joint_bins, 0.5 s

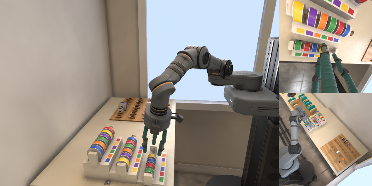R joints -13 -45 63 53 -38 82 -20, 521 392 73, 14 -21 -97, 85 -48 22, 55. Torso joints 747. Base. Camera 434 1081 556, 18 -93 -32, -98 -19 -3

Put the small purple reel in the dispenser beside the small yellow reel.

162 118 104 161 121 119 115 109 128 128 128 128
